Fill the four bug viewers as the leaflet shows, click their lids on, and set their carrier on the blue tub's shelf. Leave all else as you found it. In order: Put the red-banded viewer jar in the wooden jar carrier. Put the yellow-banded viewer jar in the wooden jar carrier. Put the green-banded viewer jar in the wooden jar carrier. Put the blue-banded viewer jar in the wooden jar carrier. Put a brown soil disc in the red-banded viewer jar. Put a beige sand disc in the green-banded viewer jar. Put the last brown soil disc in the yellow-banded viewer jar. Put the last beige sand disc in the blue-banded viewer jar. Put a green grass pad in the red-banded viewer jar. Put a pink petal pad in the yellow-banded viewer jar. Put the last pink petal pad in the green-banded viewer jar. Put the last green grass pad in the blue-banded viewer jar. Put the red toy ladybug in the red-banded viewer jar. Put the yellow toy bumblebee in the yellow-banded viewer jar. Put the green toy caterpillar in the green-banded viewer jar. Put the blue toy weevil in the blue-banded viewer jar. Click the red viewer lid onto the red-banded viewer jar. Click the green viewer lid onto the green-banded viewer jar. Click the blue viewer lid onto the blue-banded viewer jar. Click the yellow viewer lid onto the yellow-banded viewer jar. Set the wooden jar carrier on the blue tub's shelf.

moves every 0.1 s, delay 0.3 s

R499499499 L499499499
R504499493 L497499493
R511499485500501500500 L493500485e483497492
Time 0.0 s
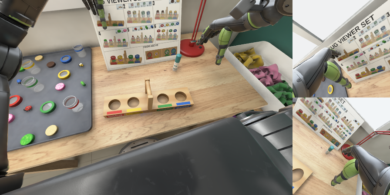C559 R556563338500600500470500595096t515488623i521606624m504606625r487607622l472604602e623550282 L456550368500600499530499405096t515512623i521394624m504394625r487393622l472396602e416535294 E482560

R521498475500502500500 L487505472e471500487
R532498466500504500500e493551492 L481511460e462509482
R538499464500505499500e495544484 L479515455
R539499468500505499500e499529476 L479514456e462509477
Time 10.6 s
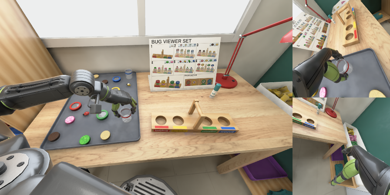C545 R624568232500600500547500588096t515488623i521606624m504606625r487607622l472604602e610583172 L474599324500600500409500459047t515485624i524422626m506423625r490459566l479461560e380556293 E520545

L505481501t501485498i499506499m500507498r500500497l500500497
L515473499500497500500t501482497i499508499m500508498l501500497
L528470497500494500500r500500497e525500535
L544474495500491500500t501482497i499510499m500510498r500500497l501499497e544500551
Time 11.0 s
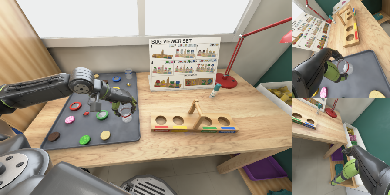C545 R624568232500600500547500588096t515488623i521606624m504606625r487607622l472604602e610583172 L475596324500600499409500458045t515484625i524424625m506424625r490459566l479461559e380556293 E520545

L555481493500488501500i499510498e559497559
L560487492500487500500r500500497l500500498
L557491492500487500500r500500497l500500498
L547501493499490500500
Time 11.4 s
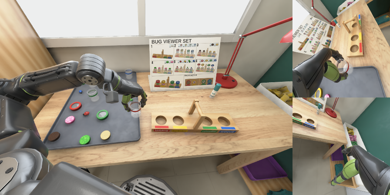C545 R624568232500600500547500588096t515488623i521606624m504606625r487607622l472604602e611583172 L490585322500600500414500449043t515483624i524424626m506425625r490460562l479460555e392557308 E520545

L535509495500493500500r500499497l500499498
L518514497500496499500
L506514499500498499500
L501509500r500499499l500499499
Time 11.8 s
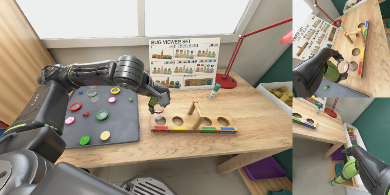C545 R623569232500600500547500588096t515488623i521606624m504606625r487607622l472604602e609584171 L510584319499600499423499436043t515483625i524425625m506425625r490460559l479460553e421555328 E520545

hold
hold
Lr499499499
hold
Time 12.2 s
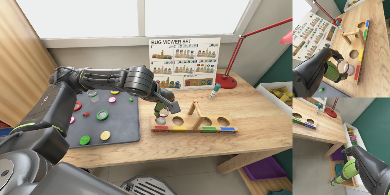C545 R623569232500600500547500588096t515488623i521606624m504606625r487607622l472604602e610584171 L516589318500600499426499433043t515483625i524425625m506425625r490458557l478459551e427558329 E520545

hold
L499506503498500503500
L499512505497500507500
L500511505495500508500
L502507504495500506500
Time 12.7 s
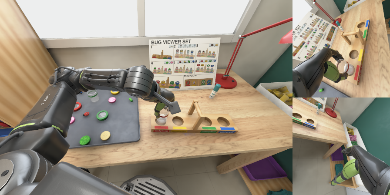C545 R623569232500600500547500588096t515488623i521606624m504606625r487607622l472604602e610584171 L516589319499600499426499433043t515483625i524425625m506425625r490457556l478458551e427558329 E520545

L501505503497500504500
L500504502e502497501
L500502501501500499500
L500501501502500497500
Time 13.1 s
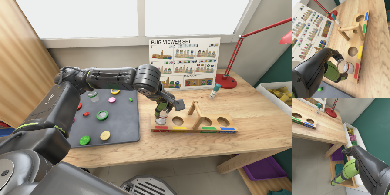C545 R623569232500600500547500588096t515488623i521606624m504606625r487607622l472604602e609584171 L516594320489599493427487433043t515483625i524425625m506425625r490457556l478458551e431559330 E520545

L498503500504500495500
L496504498505500494500
L496505498505500494500
L496507498504500495500
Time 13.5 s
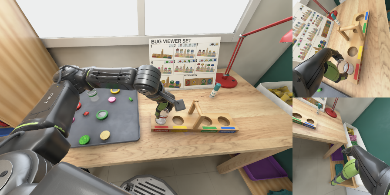C545 R623568232500600500547500588096t515488623i521606624m504606625r487607622l472604602e610583172 L516594320490599494427488433043t516483625i524425625m506426625r490457556l478458551e430558330 E520545

L497508499
L499507500
L500505501
hold
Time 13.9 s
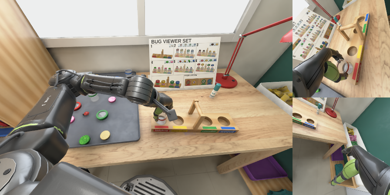C545 R623568232500600500547500588096t515488623i521606624m504606625r487607622l472604602e610583172 L515596319499600501426500433043t516483625i524425625m506426625r490457556l478458551e426561329 E520545

hold
Lt500486497i500506499m500506498
Lt500495500i500502500m500502500
Lt500501500i500499500m500499500
L499499501t500503500i500497500m500497500
L499491500t500505500i500495500m500495500
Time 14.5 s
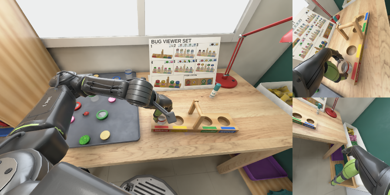C545 R623568232500600500547500588096t515488623i521606624m504606625r487607622l472604602e610583172 L515598319499600501426500433043t516483624i524425625m506425625r490457556l478458551e425562329 E520545

L498481501t500509500i500491500m500489500r500500503l500501504
L492477506500498500500t500506500i500493500m500492500r500501504l500501503
L482479513500495500500r500502507l501502506
L468484522500491500500t499500500r500501504l501500503
L456488529500487500500r500499503l500500503
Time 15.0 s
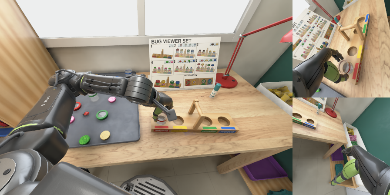C545 R623568232500600500547500588096t515488623i521606624m504606625r487607622l472604602e610583171 L515595319499600501426500433052t516488625i524420625m506421626r490457556l478459551e426560329 E520545

L449491534500485500500r500500502l500500502
L448494535500485500500r500500502e453495472
L447495536500485499500e456493468
L447495535500485499500r500500501l501500501
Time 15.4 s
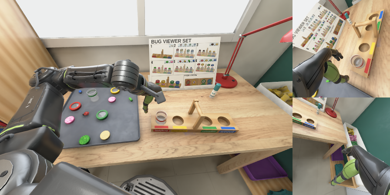C545 R623568232500600500547500588096t515488623i521606624m504606625r487607622l472604602e610583172 L502587328499600501436500423063t515492625i524415625m506414626r490459563l478460557e413556324 E520545

L447496535499484500500r500501501
L447497536499484500500
L448497536500485500500r500501501
L447498536500485500500l500501500
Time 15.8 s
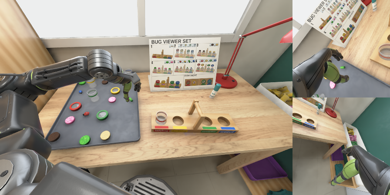C545 R624568232500600500547500588096t515488623i521606624m504606625r487607622l472604602e610583171 L479585343500600501455501411063t515492625i524415625m506414626r490459565l478460559e394555310 E520545

L447498535501485500500
L447499535501484500500
L448501535500484501500
L448503536500485501500
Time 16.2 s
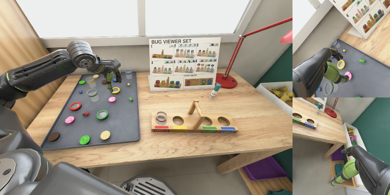C545 R624568232500600500547500588096t515488623i521606624m504606625r487607622l472604602e610583171 L456584358500600499477499403063t515492625i524415625m506414626r490460566l479461559e384554300 E520545

L449506536500485500500
L449508535501485500500
L455508531501486501500
L463507525500489501500
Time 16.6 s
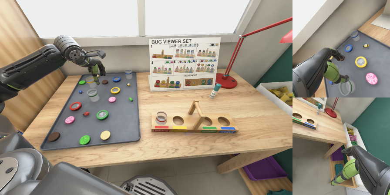C545 R624568232500600500547500588096t515488623i521606624m504606625r487607622l472604602e610583171 L433584374500600500500500400063t515492625i524415625m506414626r490460566l478461559e382554295 E520545

L475505518501492501500
L485503512501495501500
L494501506
L499500502
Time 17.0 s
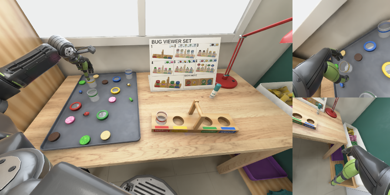C545 R624568232500600500547500588096t515488623i521606624m504606625r487607622l472604602e610583171 L413587387500600499520499402063t515492625i524415625m506414626r490460566l478461559e383555297 E520545

hold
hold
hold
hold
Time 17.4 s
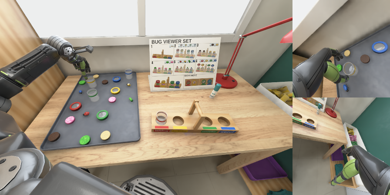C545 R624568232500600500547500588096t515488623i521606624m504606625r487607622l472604602e610583171 L408588390500600500525500403063t515492625i524415625m506414626r490460566l478461559e383555298 E520545

hold
L502499500
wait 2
L501500501
hold
L501503500
L503509499500500499500
L503515499
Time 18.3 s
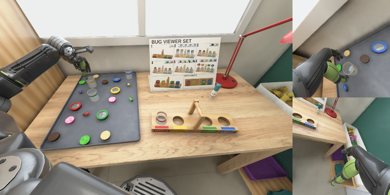C545 R624568232500600500547500588096t515488623i521606624m504606625r487607622l472604602e610583171 L409588390500600500525500403063t515492625i524415625m506414626r490460566l478461559e383555298 E520545

L503519500
L502518500
L501516500e498499499
L500511501
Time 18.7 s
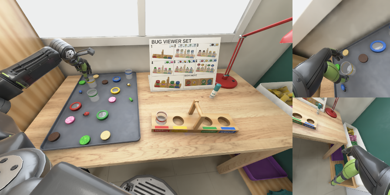C545 R624568232500600500547500588096t515488623i521606624m504606625r487607622l472604602e610583171 L410592389500600500525500403063t515492625i524415625m506414626r490460566l478461559e383556297 E520545

hold
hold
hold
Lt500496500i500505500m500505500
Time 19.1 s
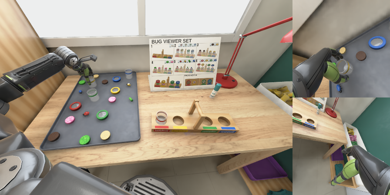C545 R624568232500600500547500588096t515488623i521606624m504606625r487607622l472604602e611583171 L410598389500600500525500403063t515492625i524415625m506414626r490460566l478461559e382556296 E520545

hold
Li500505500m500505500
Lt500497500i500505500m500505500
Lt500496500i500505500m500505500
Li500505500m500505500
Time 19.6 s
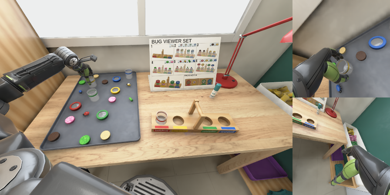C545 R624567232500600500547500588096t515488623i521606624m504606625r487607622l472604602e611583171 L410599389500600500525500403056t515490625i524418625m506418626r490460566l478461559e382556296 E520545

Lt500496500i500505500m500506500
L501498500t500500499i500502500m500506500
L503490499t500496499m500501499
L508481498500501500500t501488498i499504499m500503498r500499498l501499498
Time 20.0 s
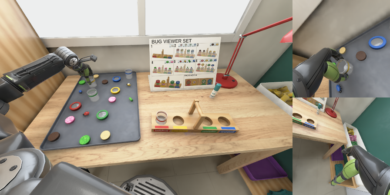C545 R624567232500600500547500588096t515488623i521606624m504606625r487607622l472604602e611583171 L410599389500600500525500403047t515486625i524424625m506424626r490460566l478461559e382556296 E520545

L522475493500503500500t501482498i499507499m500506498r500500497
L537473486499506500500t501482498i499508499m500508498r500500497l501500497
L550477481499508500500t501482497i499510498m500509497r500500497l501500497
L557484479500509500500m500510497r500500497
